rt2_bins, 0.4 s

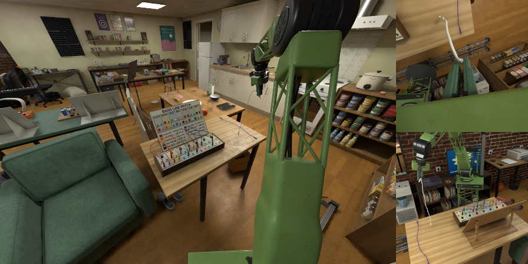R 875 -246 1190, 5 -26 -97, 53 -81 24, 8. Base. Head -2 35. Camera 29 192 1493, 82 -3 -57, -3 -100 0

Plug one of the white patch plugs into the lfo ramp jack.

0 103 182 71 150 110 130 255 128 128 128 128 128
